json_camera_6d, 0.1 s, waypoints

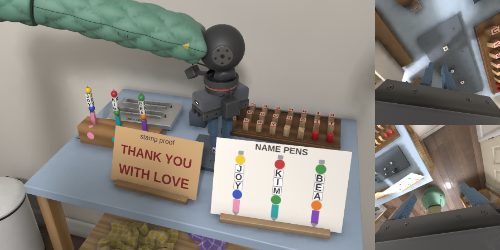R 364 -59 487, 3 84 54, 85 26 -46, 110. L 71 30 833, 3 84 53, 88 -28 39, 20. Camera 553, -3 -84 -54
{"right": {"position": [0.364, -0.059, 0.487], "rotation": [0.523, -0.472, 0.710, 0.852, 0.256, -0.457], "gripper": 0.110}, "left": {"position": [0.071, 0.030, 0.833], "rotation": [-0.483, -0.456, 0.748, 0.875, -0.281, 0.394], "gripper": 0.020}}

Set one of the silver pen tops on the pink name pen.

{"right": {"position": [0.365, -0.059, 0.487], "rotation": [0.523, -0.473, 0.709, 0.852, 0.256, -0.458], "gripper": 0.110}, "left": {"position": [0.081, 0.038, 0.833], "rotation": [-0.554, -0.430, 0.713, 0.832, -0.320, 0.453], "gripper": 0.020}}
